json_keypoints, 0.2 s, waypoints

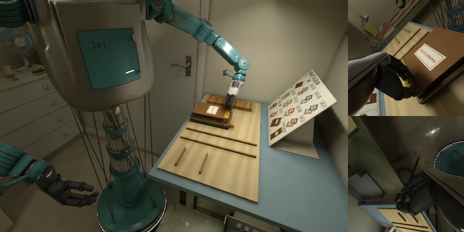R 369 -242 116, 70 72 -2, -4 1 -100, 24, tips 15 27 124, 21 67 125, 5 66 125. L 318 520 90, -1 1 -100, -38 92 1, 27, tips 14 -25 124, 24 -67 125, 6 -67 125. Base. Camera 741 -268 540, -64 57 -52, 67 74 -1
{"right": {"points": [285.7, -328.1, 118.3, 370.2, -242.3, 138.0, 368.3, -241.7, 93.9], "thumb": [14.7, 27.3, 124.5], "index": [21.5, 66.6, 125.1], "middle": [4.6, 66.2, 125.3]}, "left": {"points": [318.9, 519.6, 210.2, 309.3, 542.0, 90.4, 327.2, 498.7, 90.0], "thumb": [14.3, -25.0, 124.3], "index": [24.2, -66.5, 125.2], "middle": [6.3, -67.3, 125.5]}, "base": [0.0, 0.0, 0.000]}

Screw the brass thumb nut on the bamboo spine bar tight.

{"right": {"points": [285.7, -328.2, 117.8, 370.2, -242.4, 137.7, 368.3, -241.8, 93.1], "thumb": [14.7, 27.4, 124.5], "index": [21.3, 67.0, 125.2], "middle": [4.6, 65.6, 125.3]}, "left": {"points": [317.6, 520.3, 211.1, 298.2, 536.4, 91.2, 337.0, 504.9, 91.1], "thumb": [14.4, -24.5, 124.3], "index": [24.2, -70.2, 125.3], "middle": [6.3, -69.7, 125.4]}, "base": [0.0, -0.1, 0.000]}
